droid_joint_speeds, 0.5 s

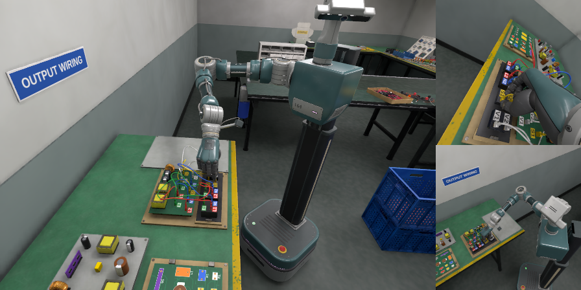R joints 87 50 -103 110 71 -37 29, 519 -45 871, -5 13 -99, 74 67 5, 4, tips 15 33 125, 16 60 125, 6 44 79, -10 40 66, -21 39 60. Torso joints 656. Base. Camera 942 457 1425, -55 -64 -54, -78 62 5

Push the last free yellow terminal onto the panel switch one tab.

[0.09, 0.01, 0.01, 0.03, 0.09, -0.06, -0.01, 0.96, 0.000, 0.000, 0.000, 0.000, 0.000, 0.000, 0.001, 0.001, -0.006, 0.000, 0.000, 0.000, 0.000, 0.000, 0.000, -0.004, 0.000, 0.000, 0.000]
